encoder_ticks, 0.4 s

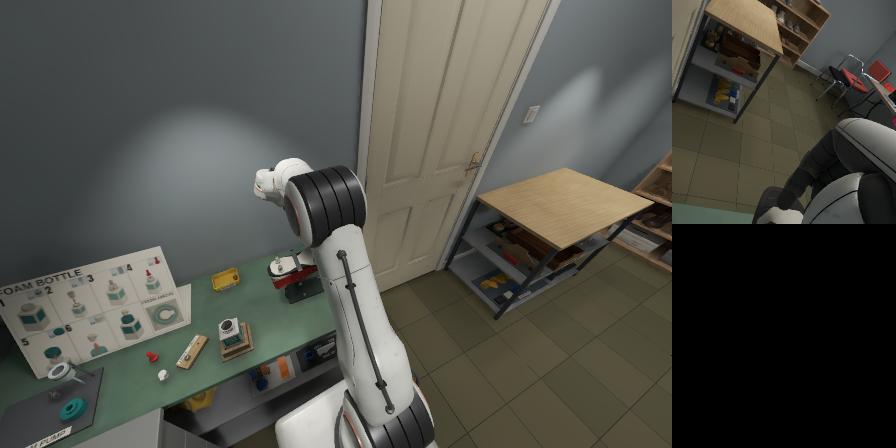R joints 0 29 90 -67 101 98, 599 -141 221, -2 -6 -100, -46 -89 6, 22, tips 21 37 177, 22 97 178, 9 62 101, -14 57 90, -31 56 81. Torso joints 559. Base. Camera 17 117 835, 67 -36 -65, -47 -88 0
2045,2382,3068,1287,3194,3165,22,21,37,177,22,97,178,9,62,101,-14,57,90,-31,56,81,559,0,0,2048

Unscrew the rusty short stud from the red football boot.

2117,2560,2783,1264,3618,3228,21,21,36,177,21,96,178,9,62,105,-14,57,94,-30,56,84,559,0,0,2048
